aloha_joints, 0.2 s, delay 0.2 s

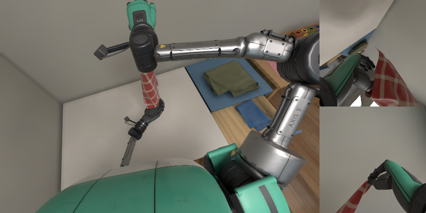R joints 144 40 -113 117 45 -79 92, 531 -120 1438, 73 -15 -67, 66 -13 74, 0, tips 15 43 124, 22 51 126, 8 51 125, -13 47 122, -28 49 109. L joints 17 -7 -25 56 131 -45 48, 519 -121 1003, 32 -54 78, -41 66 63, 39, tips 15 -20 124, 21 -74 125, 4 -74 125, -12 -75 122, -27 -77 109. Torso joints 382. Base. Camera 45 -62 1714, 51 -8 -86, -30 -95 -9
[0.304, -0.117, -0.428, 0.981, 2.293, -0.782, 0.846, 0.41, 0.015, -0.020, 0.124, 0.021, -0.074, 0.125, 0.004, -0.074, 0.125, -0.012, -0.075, 0.122, -0.027, -0.077, 0.109, 2.514, 0.691, -1.969, 2.036, 0.794, -1.371, 1.614, 0.00, 0.015, 0.043, 0.124, 0.022, 0.051, 0.126, 0.008, 0.051, 0.125, -0.013, 0.047, 0.122, -0.028, 0.049, 0.109, 0.382, 0.000, 0.000, 0.000]

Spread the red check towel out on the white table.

[0.344, -0.092, -0.506, 0.982, 2.476, -0.792, 0.761, 0.40, 0.015, -0.020, 0.124, 0.021, -0.074, 0.125, 0.004, -0.074, 0.125, -0.012, -0.075, 0.122, -0.027, -0.077, 0.109, 2.514, 0.691, -1.970, 2.036, 0.794, -1.372, 1.614, 0.00, 0.021, 0.083, 0.100, 0.018, 0.025, 0.112, 0.005, 0.038, 0.118, -0.013, 0.047, 0.122, -0.028, 0.049, 0.109, 0.382, 0.000, 0.000, 0.000]
